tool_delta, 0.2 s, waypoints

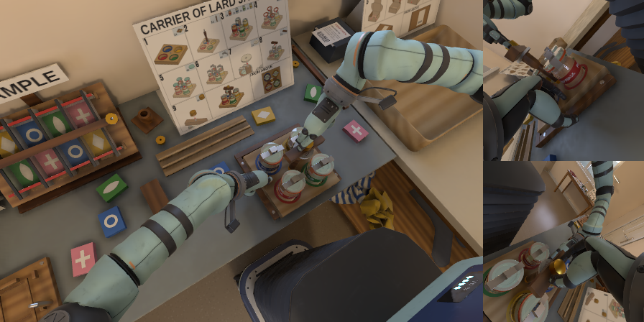R 175 478 267, -1 100 0, -74 0 -68, 21, tips 12 16 105, 12 63 105, 5 36 62. L 82 624 206, 19 97 12, -83 22 -51, 22, tips 13 -15 104, 13 -63 105, 6 -36 62. Base. Camera 656, 5 91 41, 100 -6 0

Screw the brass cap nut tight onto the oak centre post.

R500501499500501453500t500500500i500500500m500500500 L500502505498500500499t500500500i500502501m500500500 B500500500
